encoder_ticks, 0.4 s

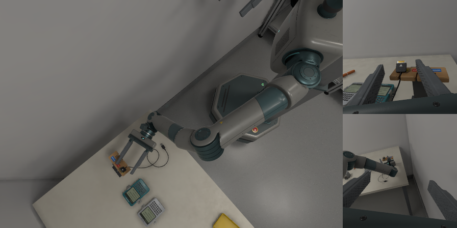R joints 160 30 -112 144 57 -29 -56, 396 69 496, 53 73 -44, 67 -67 -31, 128. L joints 91 53 -134 83 -164 96 134, 663 730 134, 29 96 -4, 96 -29 0, 70. Torso joints 654. Camera 434 702 1121, 9 -26 -96, -96 -27 -2
3865,2389,771,3686,2697,1723,1406,128,3087,2648,521,2991,184,3141,3569,70,654

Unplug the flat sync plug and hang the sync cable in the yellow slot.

3865,2389,771,3686,2697,1723,1406,128,3150,2679,559,3128,246,3195,3519,70,654
